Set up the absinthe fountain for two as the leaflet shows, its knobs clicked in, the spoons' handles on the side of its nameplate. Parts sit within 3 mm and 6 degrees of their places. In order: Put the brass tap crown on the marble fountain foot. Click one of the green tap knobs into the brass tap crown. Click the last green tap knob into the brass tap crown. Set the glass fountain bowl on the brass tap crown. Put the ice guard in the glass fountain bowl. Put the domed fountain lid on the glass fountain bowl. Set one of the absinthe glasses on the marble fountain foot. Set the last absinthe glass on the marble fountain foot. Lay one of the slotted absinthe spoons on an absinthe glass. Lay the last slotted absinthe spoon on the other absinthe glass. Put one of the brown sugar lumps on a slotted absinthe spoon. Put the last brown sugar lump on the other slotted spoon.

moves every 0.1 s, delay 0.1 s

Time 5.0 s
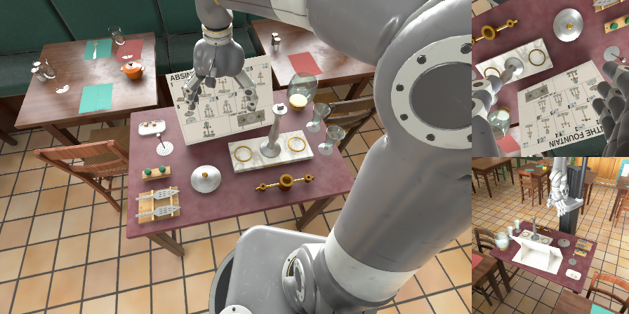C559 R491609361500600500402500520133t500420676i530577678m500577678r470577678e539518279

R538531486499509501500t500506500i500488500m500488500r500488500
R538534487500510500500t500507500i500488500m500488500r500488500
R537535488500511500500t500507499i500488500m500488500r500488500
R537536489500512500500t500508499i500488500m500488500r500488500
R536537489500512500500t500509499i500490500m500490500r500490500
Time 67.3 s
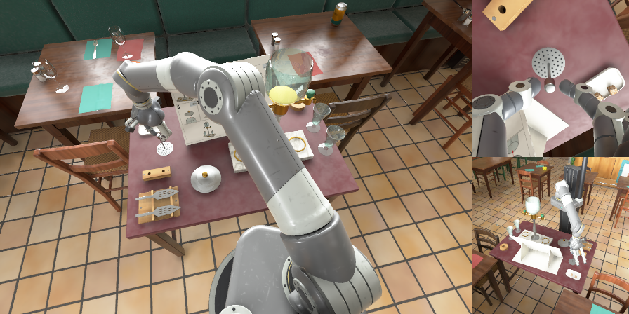C559 R420678384497600501413497549022t500476676i530625656m500521678r470621661e497571330

Rt500505500m500494500
Rt500505500m500494500
Rt500501500m500499500
Rt500504498i500498502m500493497r500503497
Rt500508497i500493506m500486494r500499500
Rt500511495i500493506m500482491r500496503
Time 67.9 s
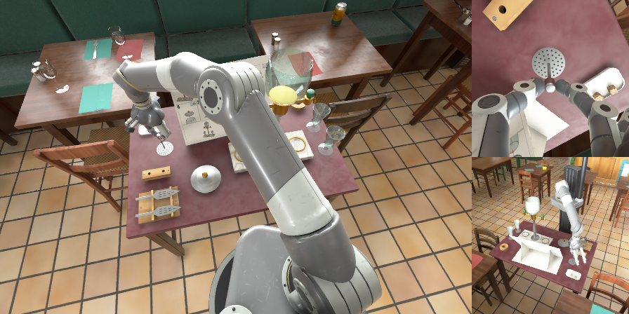C559 R420678384497600501413497549012t500480676i530625657m500516679r470620661e497571330

R500498500i500492506m500483492r500494505
R500491500t500512496i500492506m500482493r500495503
R501481500i500492506r500497502
R505468499t500511496i500492505r500497502
R510459499i500492505m500482492r500493504
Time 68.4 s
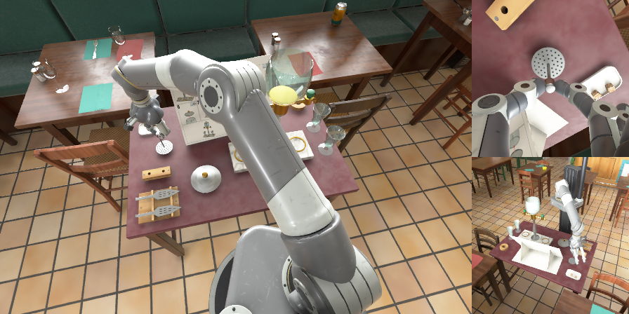C559 R421674384497600501413497549010t500481676i530613666m500515678r470610669e497569329

R517453499i500492505r500495503
R524453499i500492505r500496502e524470491
R528453499i500492505r500496502e526471490
R530454499
R531455499i500496502r500495502
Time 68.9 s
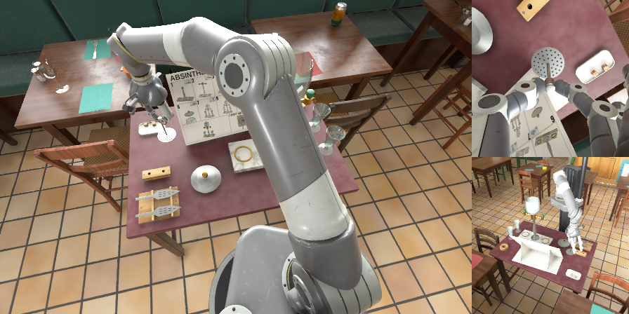C559 R429652384497600502413496549010t500481676i530602673m500515678r470604672e508553324

R533456499
R534457499r500496502
R533457498i500499500r500496502
R533457498
R535457499500501499500i500498500r500497501
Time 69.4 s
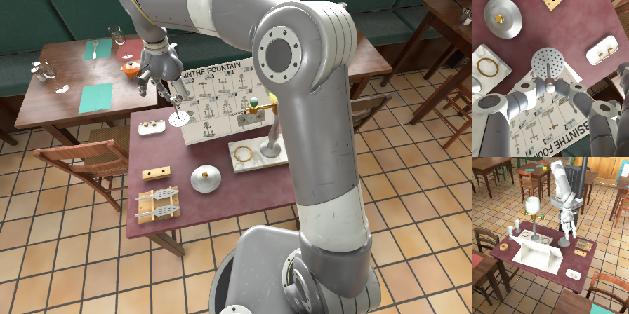C559 R449625383496600502413496549010t500481676i530597676m500515678r470597675e521539315

R536458499
R535459498
R535459499
R536459499
R536459499
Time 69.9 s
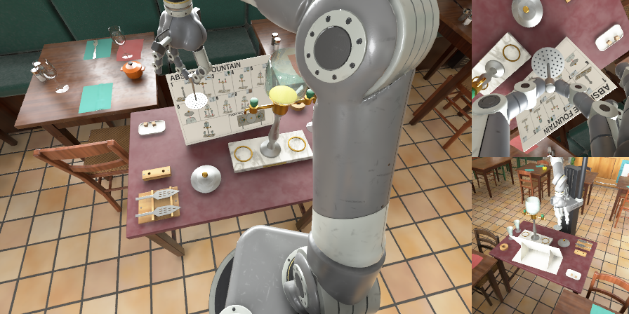C559 R468602383497600503413496550010t500481676i530595676m500515678r470594676e531529303

R536459499
R537459499
R538460499
R539461499
R539461499
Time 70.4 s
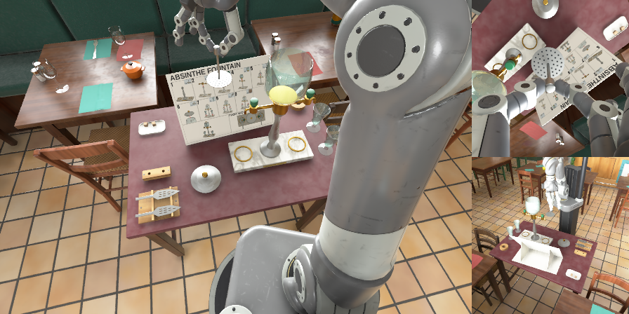C559 R486581382497600503413496550010t500481676i530595676m500515678r470594676e538524295

R540462499
R540463499
R542465499
R544467499
R545472498
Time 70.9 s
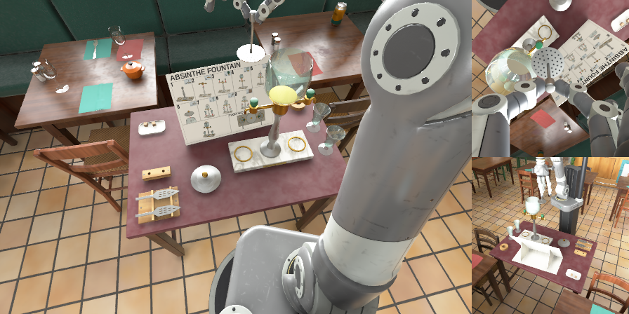C559 R510558382497600503413496550010t500481676i530595676m500515678r470594676e542522292

R546479498
R540493499
R532509499
R520526500499500499500
R510538500
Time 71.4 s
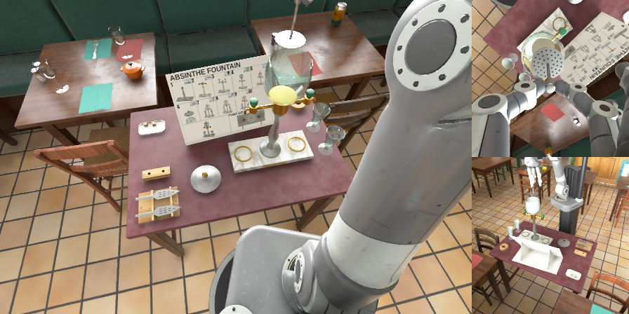C559 R531550381497600502413496550010t500481676i530595676m500515678r470594676e547522290

R504541500
R501539500500500500500
R500536500
R500536500
R500536500
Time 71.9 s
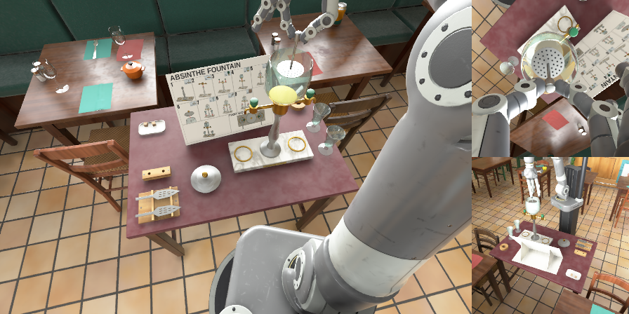C559 R535573381497600501413497550010t500481676i530595676m500515678r470594676e547520283

R500534499
R501527499
R501519500
R500510500
hold
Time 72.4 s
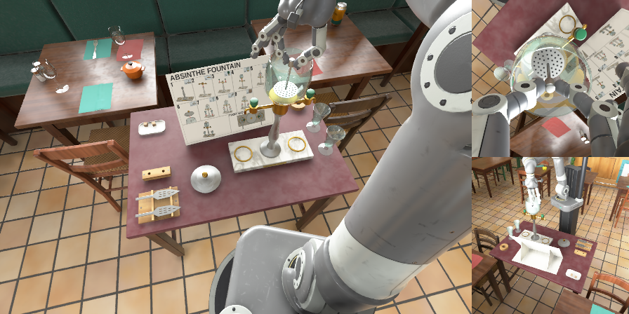C559 R535590381497600501413497550010t500481676i530595676m500515678r470594676e547519282

hold
hold
R501502501500500501500
R501504502501500502500
R501507502
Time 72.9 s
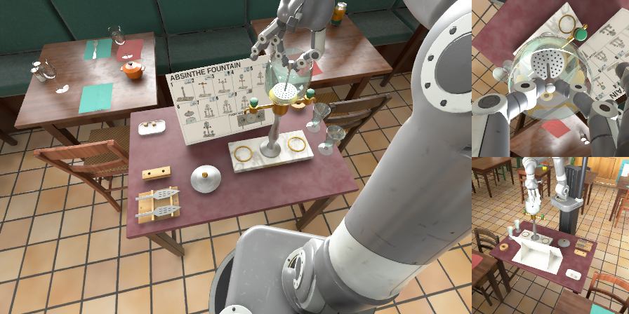C559 R535591381497600501413496550010t500481676i530595676m500515678r470594676e548519282

R500508500
R500507500
R500504500
hold
R500500500
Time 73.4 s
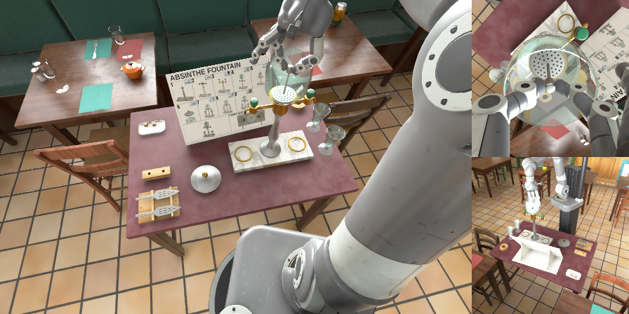C559 R535595382495600502413495550010t500481676i530595676m500515678r470594676e548519282

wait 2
Rt500506498m500491497
Rt500499500m500499500
Rt500498500m500501500
Rt500497500m500502500
Rt500497500m500503500
Rt500497500i500502499m500504500r500502499
Rt500499500i500505498m500504500r500506497
Ri500512494r500512494
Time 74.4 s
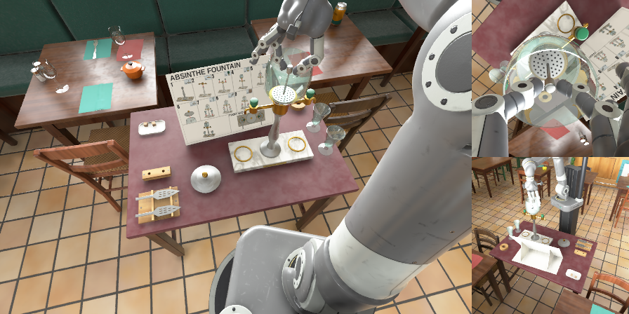C559 R535595382495600502413495550018t500477676i530595675m500519679r470595676e548519282

hold
hold
R500495500
R501486499
R501478499i500508495r500508495
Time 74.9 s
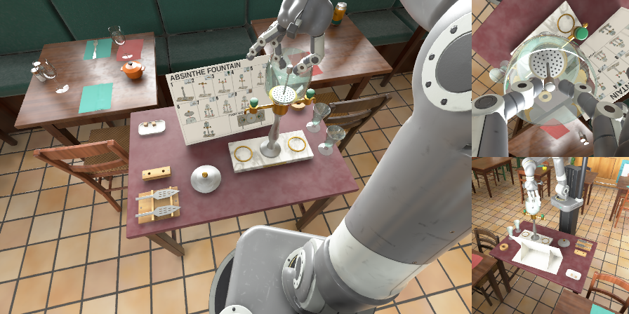C559 R535593381495600502413495550020t500477676i530606670m500521679r470606671e548519282

R501474499i500512492m500500499r500513491
R499472499t500499500i500514490r500514490
R495471498i500510492r500511492
R485474495i500507495r500507495
R471478491i500504497r500504497
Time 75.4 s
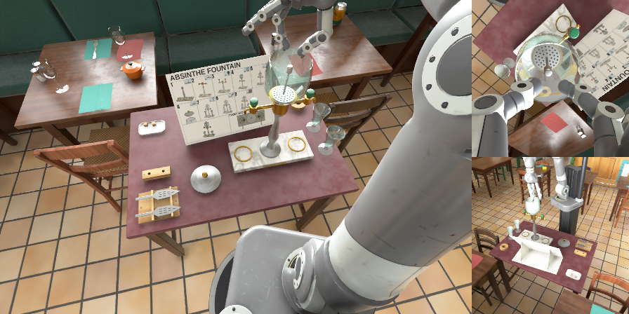C559 R533578381495600503414495550021t500477676i530621660m500521678r470622659e547519281

R461489488i500502498
R456506486499500499500
R458523487
R462535489i500501499
R467541490
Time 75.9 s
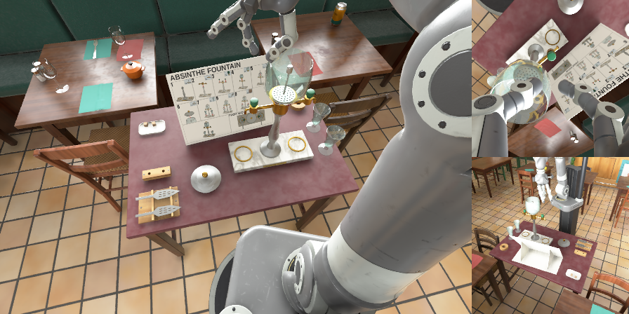C559 R512581374497600502413496550021t500477676i530624657m500521678r470624657e543518278

R471544491
R474546492
R476548493
R478549493
R479549493
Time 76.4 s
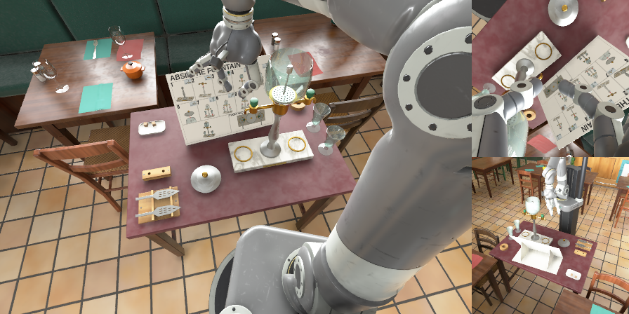C559 R497606369497600501413497550021t500477676i530625657m500521678r470624657e541519280

R480550494501500500500e500504516
R481551494
R483551495
R483551495
R484551495
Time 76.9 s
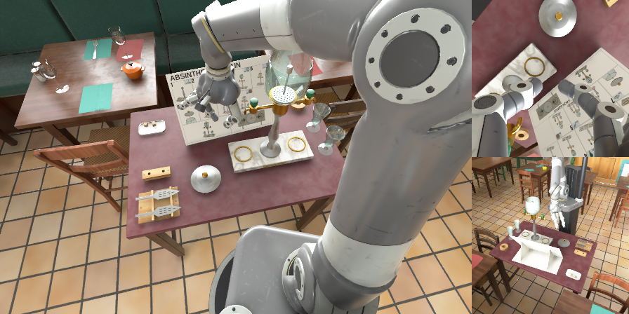C559 R487632365498600501414497550021t500477676i530625657m500521678r470624657e539522290

R484552495
R485552496
R485552496
R486549496
R486546496
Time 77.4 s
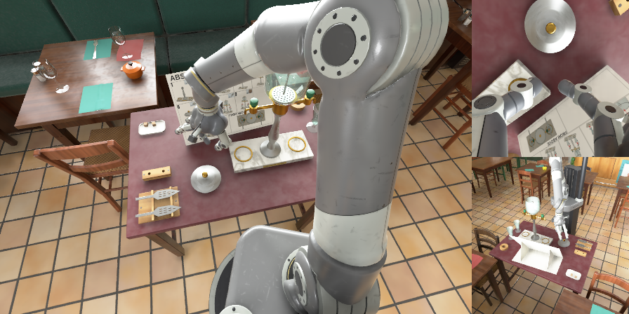C559 R477663362497600501413497550021t500477676i530625657m500521678r470624657e533530306

R488537496
R490524497
R494512498
hold
hold
